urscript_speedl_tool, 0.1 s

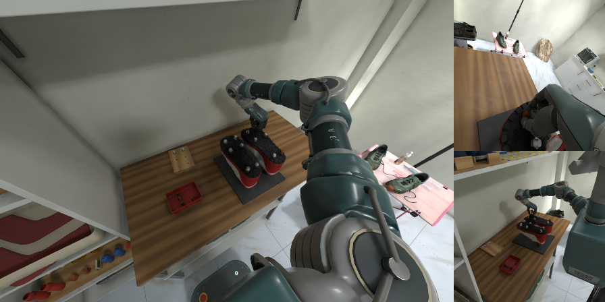R 146 484 564, 0 100 0, 95 0 -30, 3, tips 15 34 124, 16 59 125, 7 43 71, -10 40 63, -21 39 56. Base. Head -30 49. Camera 677, 0 76 65, 100 0 0

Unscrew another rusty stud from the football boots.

speedl(in_tool([-0.005, 0.006, -0.010, 0.01, 0.01, -1.36]), a=5)
rq_move(255)
set_thumb([0.000, 0.000, 0.000])
set_index([0.000, 0.000, 0.000])
set_middle([0.000, 0.000, 0.000])
set_ring([0.000, 0.000, 0.000])
set_little([-0.004, -0.007, -0.009])
set_base([0.000, 0.000, 0.00])
set_head([0.00, 0.00])
